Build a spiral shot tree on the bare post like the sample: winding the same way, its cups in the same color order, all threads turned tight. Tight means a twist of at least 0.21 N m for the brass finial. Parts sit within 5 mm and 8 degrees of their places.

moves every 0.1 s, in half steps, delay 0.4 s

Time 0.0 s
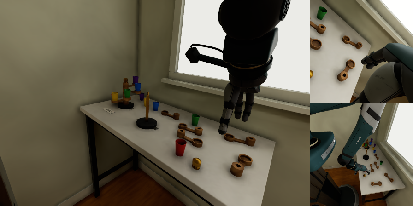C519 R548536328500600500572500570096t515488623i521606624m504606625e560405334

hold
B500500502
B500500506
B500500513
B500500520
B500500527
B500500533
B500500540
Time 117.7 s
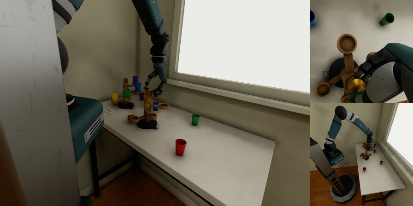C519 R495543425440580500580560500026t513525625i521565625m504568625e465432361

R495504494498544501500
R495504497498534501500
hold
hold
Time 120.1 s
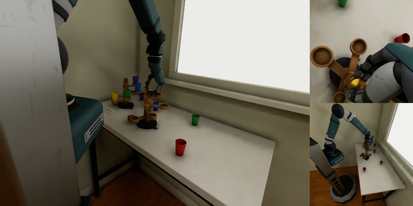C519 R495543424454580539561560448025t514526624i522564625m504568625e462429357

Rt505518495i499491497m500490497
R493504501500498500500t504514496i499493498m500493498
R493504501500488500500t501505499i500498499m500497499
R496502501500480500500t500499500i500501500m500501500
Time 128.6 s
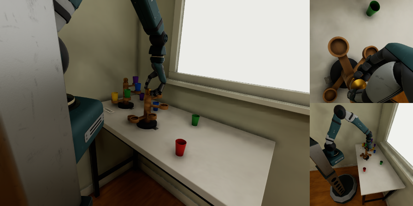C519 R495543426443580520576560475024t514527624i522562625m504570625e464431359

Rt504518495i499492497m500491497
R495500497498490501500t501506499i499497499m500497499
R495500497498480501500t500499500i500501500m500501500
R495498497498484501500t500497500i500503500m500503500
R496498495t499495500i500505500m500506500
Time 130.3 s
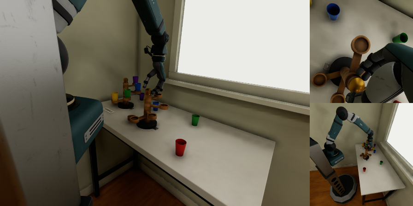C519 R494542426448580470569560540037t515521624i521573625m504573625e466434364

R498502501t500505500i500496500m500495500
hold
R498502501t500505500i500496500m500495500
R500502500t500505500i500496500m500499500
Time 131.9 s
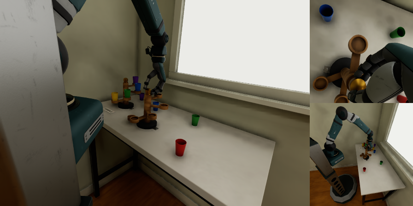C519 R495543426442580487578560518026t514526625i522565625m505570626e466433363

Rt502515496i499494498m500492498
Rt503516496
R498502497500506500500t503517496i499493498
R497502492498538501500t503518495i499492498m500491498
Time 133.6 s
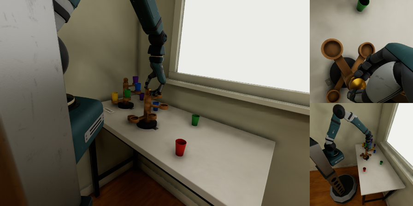C519 R495543425445580524574560469027t515526625i522565625m505571625e463430358

R498498507516438485500t501499500i499502500
R496496508520420477500i500499500
R493496508520412471500i500498500
R492496506518408465500
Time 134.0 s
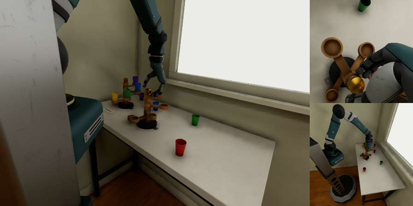C519 R495543425444580522575560473045t514518625i521577626m504578626e463430358

R491498505516408459500
R488498504514410456500
R487500503511412453500
R486502501509414450500
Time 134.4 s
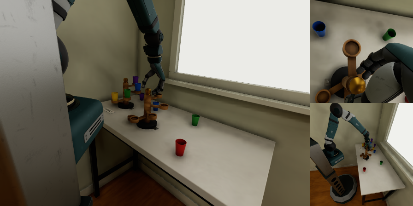C519 R494542425452588502584545530044t515517625i521577625m504576625e461428355

R484504500506418447500
R485506497505426448500
R486506498504440453500
R492504499502464470500
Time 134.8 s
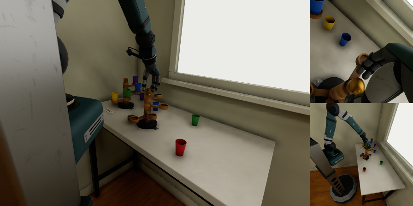C519 R494542426487599490556516581044t515517625i521576625m504576625e457425351

hold
hold
hold
Rt500505500i500495500m500495500
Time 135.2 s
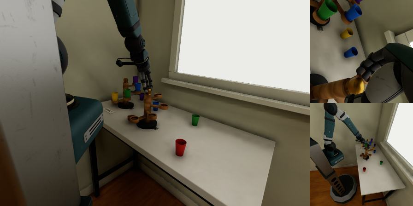C519 R492543425526597497513500599044t515517625i521576625m504576625e454424348

hold
R500502500t500505500i500495500m500495500
Rt500505500i500495500m500495500
Rt500504500i500495500m500495500
Rt500505500i500495500m500495500
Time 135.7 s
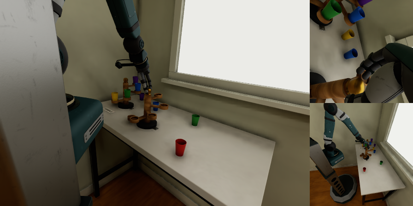C519 R492543425528596497511500599042t515518625i521575625m504575625e454424348

Rt500499500i500495500m500495500
Rt500499500i500495500m500495500
Ri500495500m500495500
Ri500495500m500494500
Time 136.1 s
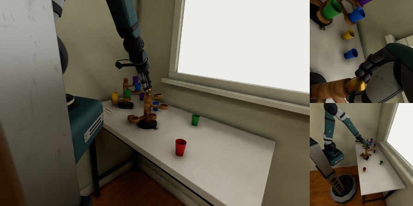C519 R492544425528596497511500599030t515524625i521568625m504568625e454424348

Rt501509498i500497499m500498499
R499500498500502503500t502521494i499490496m500495497
R502500499500510510500t503531490i499484493m501492495
R503498500501520514500t503531489i499481492m501489495
R506498501504524518500t503528491i499483494
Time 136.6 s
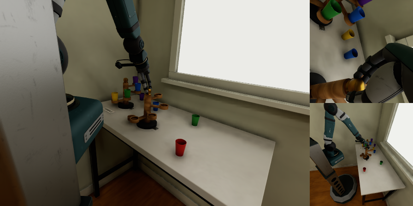C519 R492544426528596497511499599025t515523625i521562626m504562626e454424348

R506498501506526518500t504530489i499482493m500488495
R507498499506528518500i499483493
R507498499505526516500t507531488
R504498499503516510500
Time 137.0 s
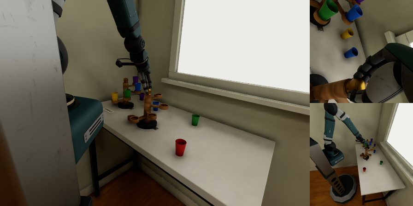C519 R492544426522598496518500598020t514527624i521561625m504562625e454424348

hold
Rt510531488
hold
R504500499501504502500t511535486i498483492m501486494
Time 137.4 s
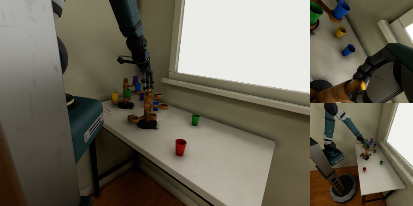C519 R492544426508600497536500593019t511526624i522559624m504562625e455424348

R506500498505516509500t511537484i498481491m501485494
R508500497508528517500
R508500497512534521500t512538483
R509500495512534521500i500480491
R508500497508524514500
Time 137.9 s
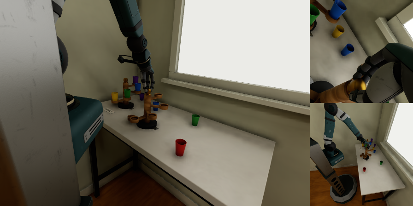C519 R492543426506600498539500592019t511527624i521559624m504563625e455424348

hold
R505502496i499483492m500484493
hold
hold
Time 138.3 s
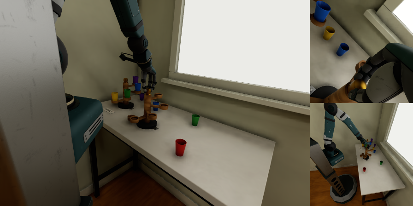C519 R492543426494600505557500582017t513528624i520558624m505563625e455424348

R505502496505512506500t510538482i496485492m500482492
R506502495510522513500
R508504494512528516500t508539482i496483492m500479491
R508504488511526514500t496523488i498482491m501483493
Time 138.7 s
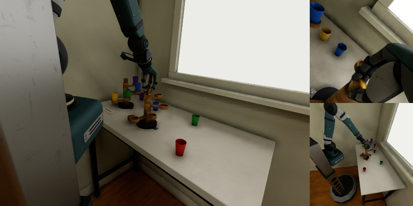C519 R493543426492599507560499580016t514528624i524554623m505563625e455424348

R502504486507516509500i498480491m501485494
Rt494520490i496478490m501486494
Rt495520489
Rt495521488i498477488m501484493
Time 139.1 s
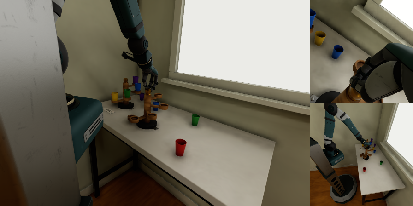C519 R493543427487598514570499572000t525547618i521554623m504559624e455424348

R497504490t496520489i499478489m502485494
R498498494t495508497i500490495m501494497
R497490500t490482505i500514501m499511500
R497482500t489464505i501526502m499525500
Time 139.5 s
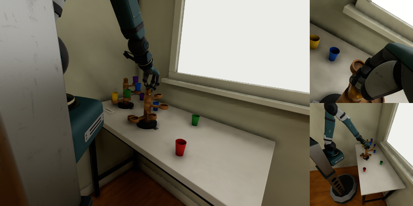C519 R494543427485597519574498567000t526548619i520553624m503558625e455424347

R497476500t490460505i501530502
R498476497t490462501i500521500m500519500
R502472499t496483499m500508500
R505470491497500500500t499497499
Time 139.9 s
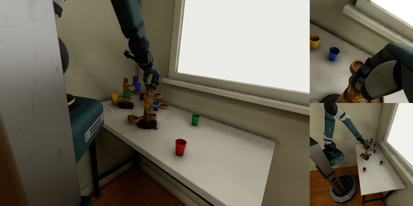C519 R494542427484597519574499567000t525546620i521556624m505558625e455424347

R514470476496502498500t501504500
R529482449493506498500
R541500424490510497500
R550522412489510496500
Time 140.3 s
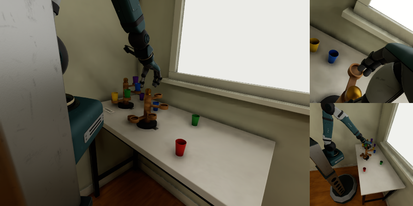C519 R494536427484597519575500567066t514504624i521585625m504585625e453422343

R553540412489510496500
R552554415488512497500
R551560416488512497500
R550562415489512499500
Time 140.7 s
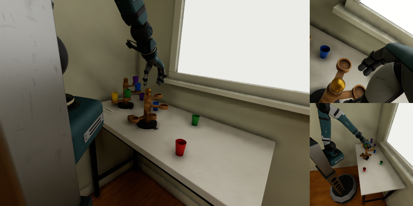C519 R499533417486598515577501564063t515508624i521586625m504585626e451420336

R551562413489512499500
R551564413489512499500
R550564415489512499500
R549566417490512500500
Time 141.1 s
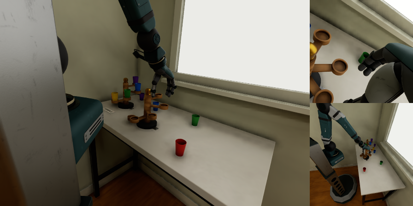C519 R510543400489599508582505557063t515508624i521586625m504585626e455421337

R546568420490512500500
R541562432490510500500
R532550447493506501500
R518528468
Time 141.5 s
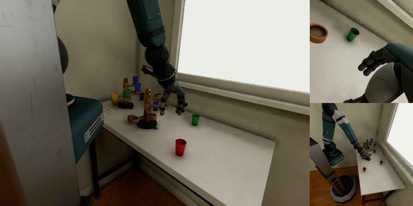C519 R520556383490599501587508549063t515508624i521586625m504585626e467425340

hold
R502500496
R500500497500500500500
hold
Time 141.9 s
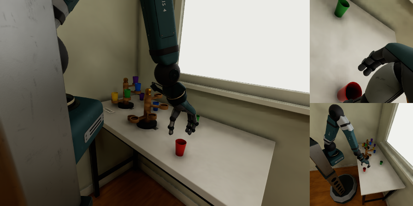C519 R528569369489599496590512542063t515508624i521586625m504585626e481431342

hold
R500516500t500506500i500494500m500495499
R500530500m500495499
R501538502t500506500m500495500
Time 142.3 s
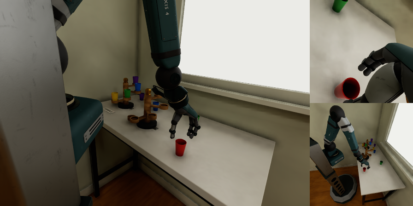C519 R529570367489599495590512541063t515508624i521586625m504585626e482432342

R500534500t500505500i500495500m500496500
R499526498t500504500i500495500m500496500
R500516500t500504500i500495500m500495500
Rt500504500i500496500m500496500
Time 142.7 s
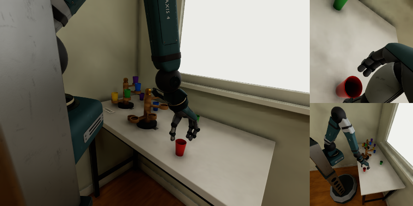C519 R528573367489599495590512541055t515512624i521581625m505582625e485434343

R500502500t500504500i500496500m500496500
Ri500496500m500496500
Rt500503500i500496500m500496500
Rt500503500i500496500m500496500
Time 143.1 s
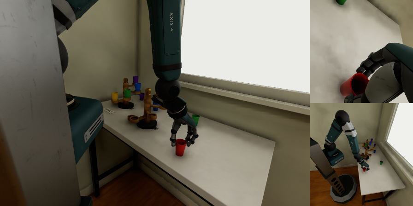C519 R529579367489599495590512541045t515517624i521576625m505577625e490438345

Rt500499500i500501500m500496500
Rt500503500i500499500m499500500
R500496500t500507499i500497499m500500499
R497472502500498500500t500510498i500495499m500499499
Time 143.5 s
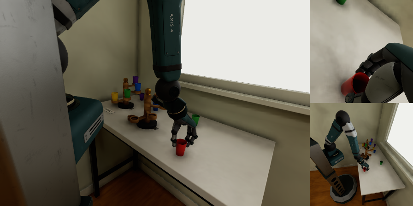C519 R529579367489599495590512541036t515520624i521571625m505571625e490438345

R493444508500496500500t500507499i500496499
R487416513500494500500i500495499m500497499
R485400517500494500500
R484392518500494500500t500507499
R482392519500494500500t501508499i500495499m500497500
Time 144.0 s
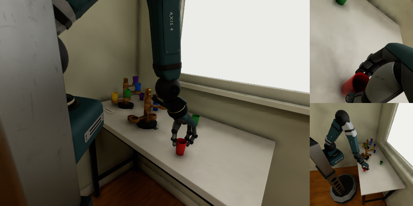C519 R529577368489599495590512542035t515521624i521570625m504571625e488436345

R482392522498492501500t501509499i500494499m500496500
R481394525498492501500t501510498
R475400533500488500500i499493499
R465408543500484500500m500496499
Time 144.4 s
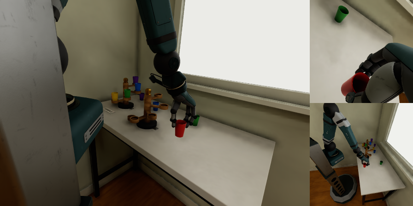C519 R526557370490599495588512546034t515521624i521570625m504571625e469425337

R449428558498478501500
R438450573500474503500
R431474583501470502500
R427492588501468502500
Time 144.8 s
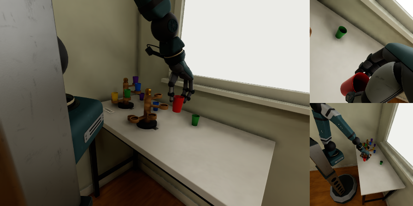C519 R521535375490599494585512552033t516522624i521570625m504571625e449419327

R423500589501466502500
R421502591501466502500
R421506591501468502500
R421512591501470502500
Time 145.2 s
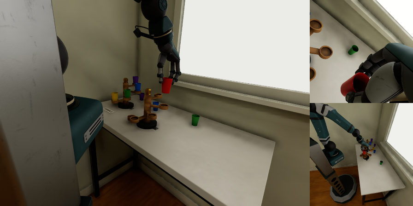C519 R510523388491599492574512566033t516522624i521570625m504571625e440419322

R423528587501472502500
R429550577501474502500
R441574564503480500500
R453592550503486500500
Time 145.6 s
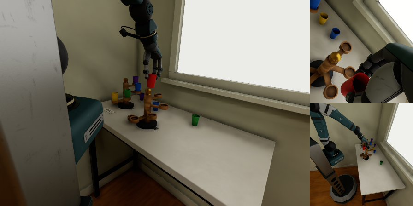C519 R494523405493599489556512582033t516522624i521570625m504571625e443419325

R463604537501490502500
R471610528500492500500t499510498m501495498
R476612524500492500500
R477608523502494499500
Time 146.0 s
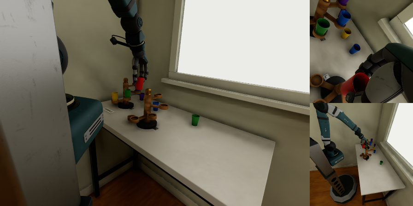C519 R481532421495599488540512591033t516522624i521570625m504571625e447420337

R482592519503496500500
R486572514503496500500
R492540506
R496514501500500500500
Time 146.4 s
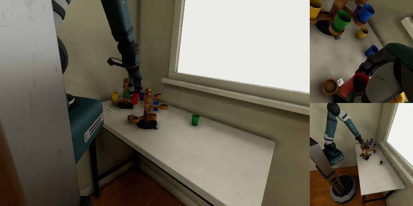C519 R475554427496599488534513593033t515522624i521569625m504570625e453427357

hold
R500500500
R500502500
R500510500
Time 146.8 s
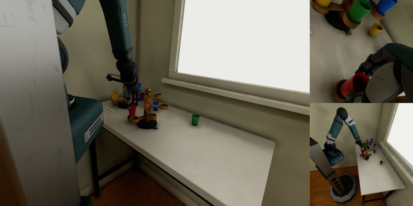C519 R472569430496599489531512594033t515522624i521569625m504570625e457435370

R497518500500498500500
R498520501
R501516502t501510499
hold
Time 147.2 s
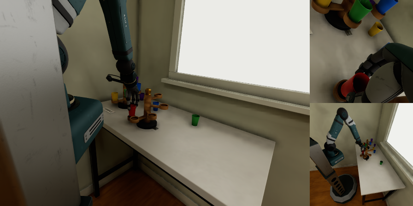C519 R472569430496599489531512594033t515522624i521569625m504570625e457435370

R500502500
hold
Ri500495499m500497499
Rt501508498i500496499
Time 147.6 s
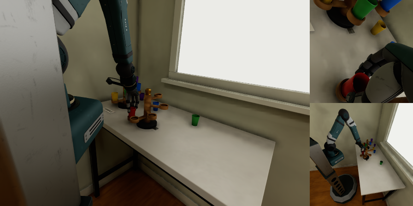C519 R472573430496599488530512594033t515522624i521569625m504570625e457437373

R500500500t500503500i500499500m500499500
Rt500499500i500501500m500501500
Rt500497500i500503500m500503500
R500498500t500495500i500505500m500505500
Rt500486500i500517500m500515500
R500494500t500489500i500514500m500513500
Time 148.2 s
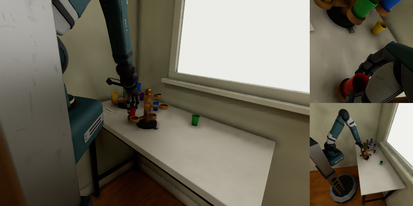C519 R472573430496599488531512594035t515520625i521569625m504570625e457437373

R500476500t501493500
R503460500500500500500t501499500
R511454504499500498500
R524458511496498498500
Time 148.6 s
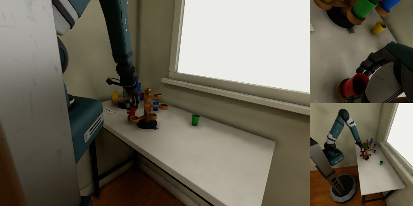C519 R472573430496599488531512594054t514511625i521580626m504580625e457437373

R545464531493496495500
R563470550492492493500
R566476570489486493500
R561482587488482492500
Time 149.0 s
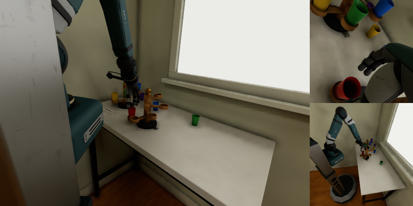C519 R473565431497599488530512594063t515508625i521586625m504586625e456433368

R548490599488478492500
R537496604489474493500
R529500607491474492500
R525502608492474493500
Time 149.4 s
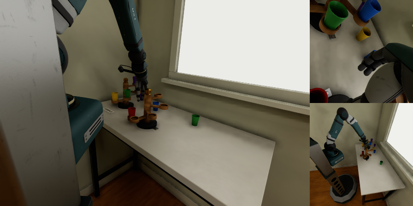C519 R486559443503598481524518595063t515508625i521586625m504586625e459435369

R515510608491472492500
R505522609491468492500
R488536604491466492500
R472546594492466493500
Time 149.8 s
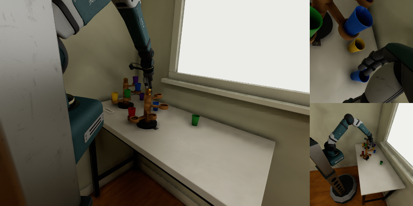C519 R493558465512596474507525597063t515508625i521586625m504586625e463446381

R466546573495470494500
R469538550496478495500
R481520525500488497500
R495506509502496499500
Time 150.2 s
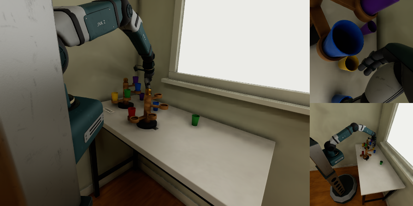C519 R493564486523593470486533593063t515508625i521586625m504586625e465467396

hold
hold
R498516501t500504499i500495500m500495500
R498530501
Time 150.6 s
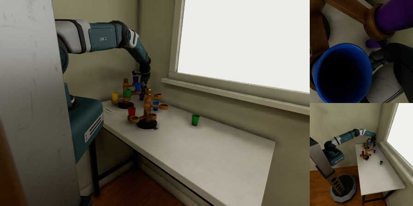C519 R488571495530591472474536590063t515508625i521586625m504586625e462486403

R500538503t500504500i500495500
R500534503t500505500i500495500m500495500
R500526500i500495500
R499516498t499504500i500495500m500496500
